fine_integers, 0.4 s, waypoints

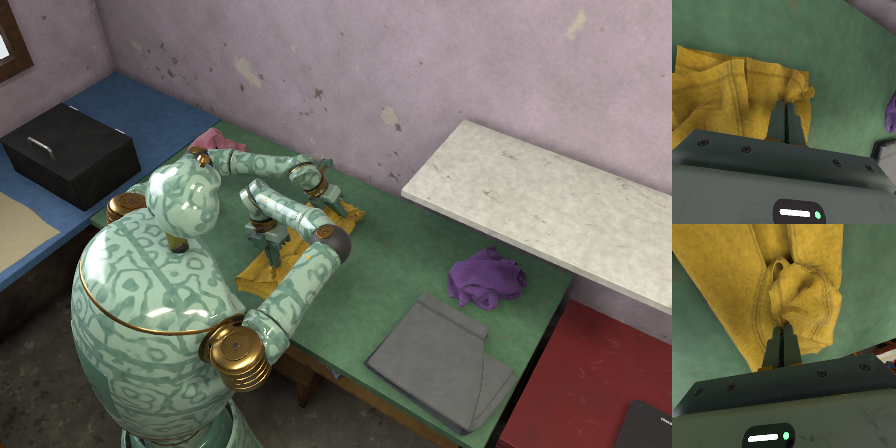R 401 88 44, -2 -25 -97, 31 -92 23, 3. L 672 132 25, 44 -31 -84, 12 -91 40, 2. Base. Camera -134 -846 1296, 43 54 -72, 78 -63 0
40103,8771,4378,28608,4462,-787,286,67160,13204,2485,26846,2942,5927,225,0,0,0

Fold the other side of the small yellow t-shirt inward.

40076,8728,4430,28532,4442,-745,2386,67211,13200,2503,26837,2932,5925,2425,-1,2,-1
